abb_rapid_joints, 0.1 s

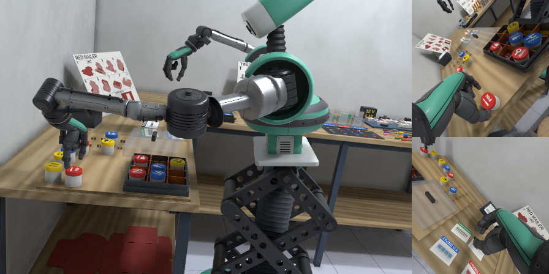R joints 83 101 -57 125 101 -65 2, 417 -341 1044, 1 0 -100, 91 41 1, 16, tips 15 31 124, 24 62 125, 6 62 125, -10 40 66, -22 39 59. L joints 82 47 -69 55 114 -90 -91, 570 306 884, 1 -1 -100, 13 99 -1, 37, tips 15 -11 125, 15 -82 125, 7 -44 74, -10 -40 66, -21 -39 60. Torso joints 221. Camera 169 1317 1298, 5 -96 -28, -99 -9 13
T_ROB_R: MoveAbsJ [83.2,101.3,-57.3,125.2,101.3,-64.8,1.8], vmax, fine, tool0;
T_ROB_R: g_MoveTo 16.1;
T_ROB_R: Set_thumb [14.6,31.2,124.2];
T_ROB_R: Set_index [23.7,62.3,125.4];
T_ROB_R: Set_middle [6.4,62.3,125.2];
T_ROB_R: Set_ring [-10.0,40.1,66.1];
T_ROB_R: Set_little [-21.6,38.8,59.5];
T_ROB_L: MoveAbsJ [82.0,47.1,-69.3,55.3,113.6,-90.4,-91.3], vmax, fine, tool0;
T_ROB_L: g_MoveTo 36.8;
T_ROB_L: Set_thumb [14.9,-11.2,124.6];
T_ROB_L: Set_index [14.8,-82.0,125.3];
T_ROB_L: Set_middle [6.6,-43.8,74.0];
T_ROB_L: Set_ring [-9.8,-40.4,66.0];
T_ROB_L: Set_little [-21.5,-38.9,59.6];
Set_torso [220.9];

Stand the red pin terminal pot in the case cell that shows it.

T_ROB_R: g_MoveTo 16.2;
T_ROB_R: Set_thumb [14.7,31.8,124.3];
T_ROB_R: Set_index [23.7,61.7,125.4];
T_ROB_R: Set_middle [6.4,61.5,125.2];
T_ROB_R: Set_ring [-10.1,40.2,66.3];
T_ROB_R: Set_little [-21.4,38.8,59.5];
T_ROB_L: MoveAbsJ [80.6,46.6,-69.2,54.5,113.2,-89.4,-92.5], vmax, fine, tool0;
T_ROB_L: g_MoveTo 37.2;
T_ROB_L: Set_thumb [14.9,-10.7,124.6];
T_ROB_L: Set_index [14.8,-82.2,125.3];
T_ROB_L: Set_middle [6.6,-43.8,74.1];
T_ROB_L: Set_ring [-9.9,-40.6,65.9];
T_ROB_L: Set_little [-21.4,-38.9,59.5];
